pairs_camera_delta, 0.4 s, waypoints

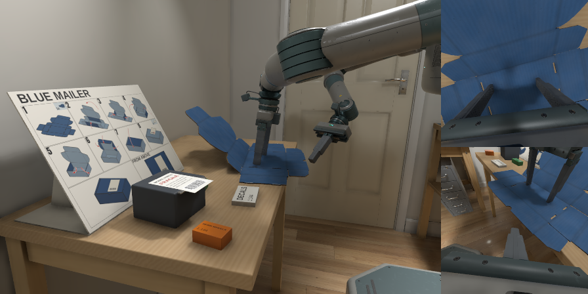R 343 44 1103, -62 73 -29, -59 -19 78, 0. L 140 32 1045, -11 96 27, 30 -23 93, 118. Base. Camera 1055, 0 -97 -24

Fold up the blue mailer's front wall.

R: position x=-27 y=+1 z=-17 rotation rx=-0.8 ry=-1.3 rz=+0.5 | L: position x=+5 y=+13 z=+2 rotation rx=-0.4 ry=+0.2 rz=-0.6 grip=+1 | base forward=+0 left=+0 turn_left=+0.0
